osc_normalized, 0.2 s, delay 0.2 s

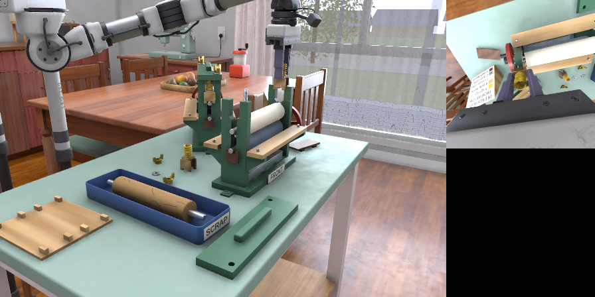R 860 107 1094, 0 0 -100, -29 -96 0, 27. Base. Camera 965 -887 1229, -24 91 -33, 97 26 1

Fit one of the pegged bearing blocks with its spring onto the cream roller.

[0.000, 0.000, -0.030, 0.000, 0.000, 0.000, 1.00, 0.000, 0.000, 0.000]
